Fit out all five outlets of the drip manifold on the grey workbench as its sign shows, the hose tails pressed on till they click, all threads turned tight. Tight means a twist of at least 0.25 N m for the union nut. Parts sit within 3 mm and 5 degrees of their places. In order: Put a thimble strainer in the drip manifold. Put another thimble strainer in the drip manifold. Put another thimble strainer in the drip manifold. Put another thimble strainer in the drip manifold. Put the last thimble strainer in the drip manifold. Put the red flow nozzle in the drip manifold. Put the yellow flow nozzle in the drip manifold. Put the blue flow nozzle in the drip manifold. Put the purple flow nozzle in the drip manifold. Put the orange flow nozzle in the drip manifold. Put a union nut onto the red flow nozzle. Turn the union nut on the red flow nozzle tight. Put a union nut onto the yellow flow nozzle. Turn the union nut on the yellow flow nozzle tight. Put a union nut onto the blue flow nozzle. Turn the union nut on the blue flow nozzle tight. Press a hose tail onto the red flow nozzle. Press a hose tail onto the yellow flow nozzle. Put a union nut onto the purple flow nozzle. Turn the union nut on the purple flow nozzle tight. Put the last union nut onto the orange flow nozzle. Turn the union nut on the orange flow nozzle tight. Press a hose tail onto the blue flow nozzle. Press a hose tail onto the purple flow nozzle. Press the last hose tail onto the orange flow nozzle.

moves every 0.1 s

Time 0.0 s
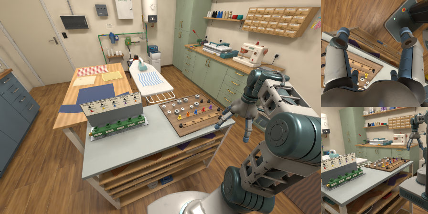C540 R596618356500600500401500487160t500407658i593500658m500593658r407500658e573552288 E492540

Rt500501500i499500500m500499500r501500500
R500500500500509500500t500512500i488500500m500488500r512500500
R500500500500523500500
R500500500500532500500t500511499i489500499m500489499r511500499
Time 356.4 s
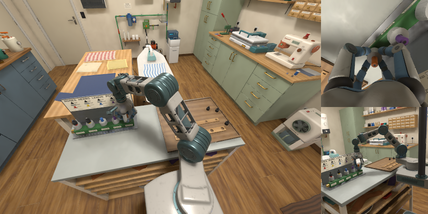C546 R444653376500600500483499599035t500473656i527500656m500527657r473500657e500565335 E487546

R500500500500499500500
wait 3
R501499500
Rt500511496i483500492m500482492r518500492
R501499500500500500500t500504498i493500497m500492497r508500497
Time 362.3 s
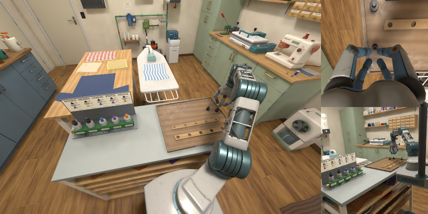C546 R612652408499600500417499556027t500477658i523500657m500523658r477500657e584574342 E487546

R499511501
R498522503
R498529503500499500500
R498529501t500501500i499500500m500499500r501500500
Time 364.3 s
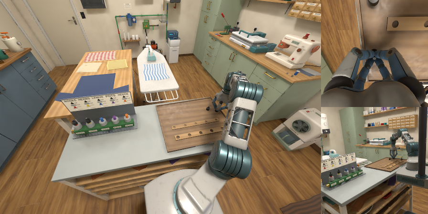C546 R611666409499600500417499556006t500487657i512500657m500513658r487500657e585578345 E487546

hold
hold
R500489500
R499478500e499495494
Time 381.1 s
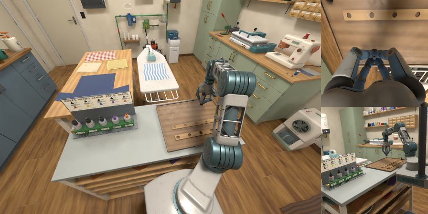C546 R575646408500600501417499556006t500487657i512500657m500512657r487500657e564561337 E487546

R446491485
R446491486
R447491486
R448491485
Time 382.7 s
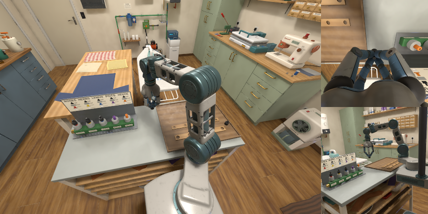C546 R483631383500600501417499556006t500487657i512500657m500512657r487500657e527554327 E487546

R446496488e469505506
R446497489
R446499489
R445499490
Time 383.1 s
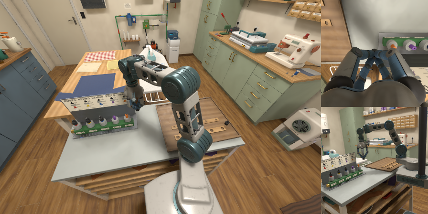C546 R460629379500600500417500556006t500487657i512500657m500512657r487500657e513556330 E487546

R445500490
R445500491
R447500491
R454500492
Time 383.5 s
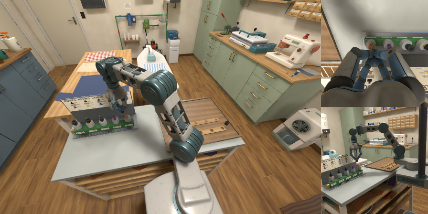C546 R438629375500600500417500556006t500487657i512500657m500512657r487500657e496561332 E487546

R463500493
R475500495
R485500497
R493500499
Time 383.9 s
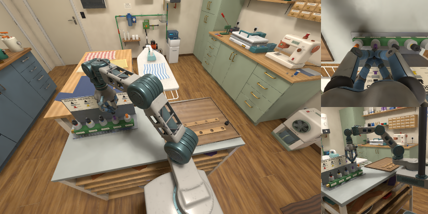C546 R426629373500600500417500556006t500487657i512500657m500512657r487500657e486565332 E487546

hold
hold
R500499500
hold
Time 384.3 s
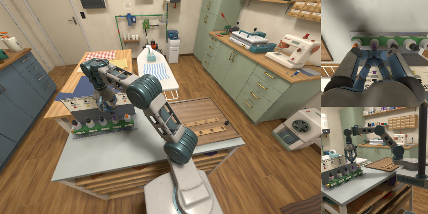C546 R425629373499600500417499556006t500487657i512500657m500512657r487500657e486565332 E487546

R500500500
hold
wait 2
R500506500
R500512499
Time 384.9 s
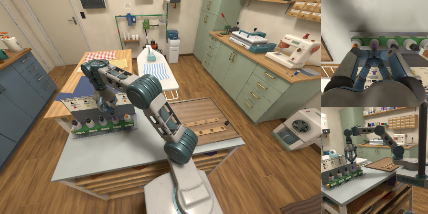C546 R425631373499600500417499556006t500487657i512500657m500512657r487500657e486565333 E487546

R500518499
R500520500
R501517500
R501512500
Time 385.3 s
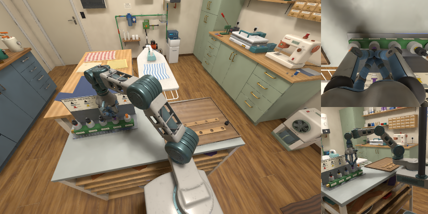C546 R425638372500600500417499556006t500487657i512500657m500512657r487500657e486566333 E487546

R500508500
R500507500
R500506500
R500506500
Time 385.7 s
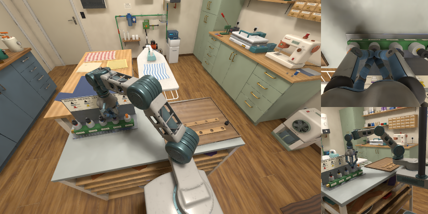C546 R425641372500600500417499556006t500487657i512500657m500512657r487500657e486566333 E487546

R500506500t500510495i482499490r518499490
R500508500i482499490r518499490
R500510500i482499490r518499490
R500512500i482499490r518499490
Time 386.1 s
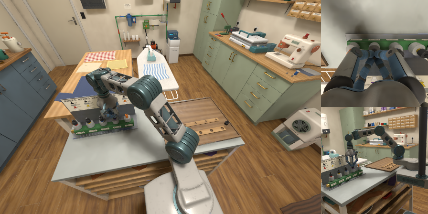C546 R425641373499600501417499556006t500487657i512500657m500512657r488500657e485566334 E487546

R499514500
R499516500
hold
hold
R500510501
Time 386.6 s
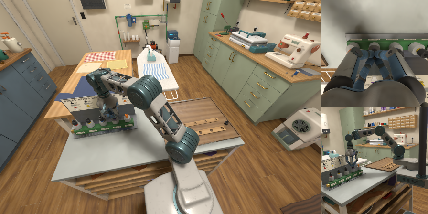C546 R424641373498600501417498556006t500487657i512500657m500512657r488500657e485566334 E487546

R500504501
R500499500
R500495500
hold
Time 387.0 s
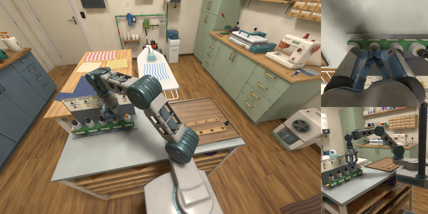C546 R425641372500600500417500556006t500487657i512500657m500512657r487500657e486566333 E487546

R500495500
Rt500511494i482500489r518500489
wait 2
R501499499
hold
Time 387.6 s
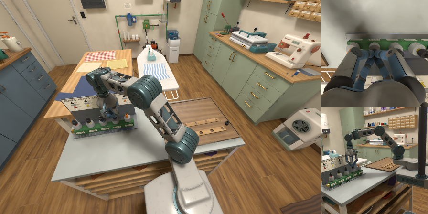C546 R425641372499600501417499556006t500487657i512500657m500512657r487500657e486566333 E487546

R501499500
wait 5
R500497500t500508496i487500493m500488493r513500493
R500495500t500502499i496500498m500496498r504500498
R499495500t500499500i501500500m500501500r499500500
R500494500
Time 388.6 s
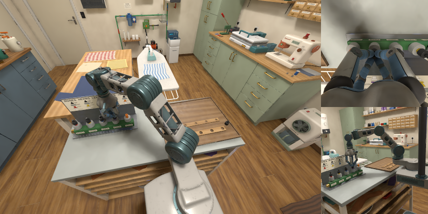C546 R425641372500600500417500556008t500486657i513500658m500513658r486500658e486566333 E487546

R503487500t500498499i502500499m500502499r498500499
R509483500t500496500i504500500m500505500r496500500
R523486500t500493500i509500500m500509500r491500500
R539493500m500508500
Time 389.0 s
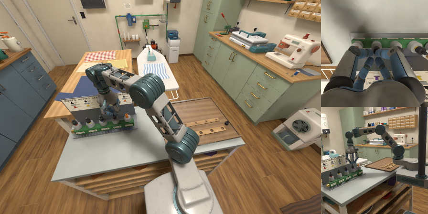C546 R429635372499600501417499556017t500481657i518500658m500517657r482500657e490563332 E487546

R551498501t500496500m500506500
R555501502
R555503501
R555504501
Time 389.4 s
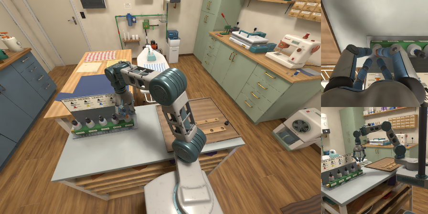C546 R451635373499600501417499556026t500477657i523500658m500523657r477500657e508557329 E487546

R555504501
R555504502
R554504502
R554504501
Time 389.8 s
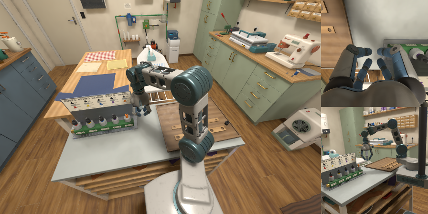C546 R474637373499600501417499556027t500477657i523500658m500523657r477500657e524553324 E487546

R554505501
R555505501
R555506502
R555506502
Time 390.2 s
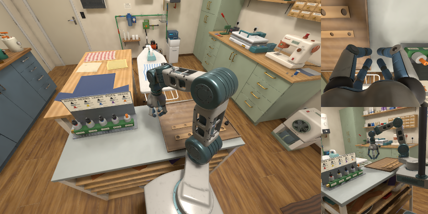C546 R497639374499600501417499556027t500477657i523500658m500523657r477500657e538551318 E487546

R554505502
R554505501
R554505501e525500489
R554506501e524500491
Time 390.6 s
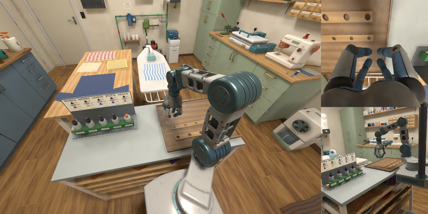C546 R520641374499600501417499556027t500477657i523500658m500523657r477500657e549550313 E487546

R555506501
R554505501
R554505502
R555506502
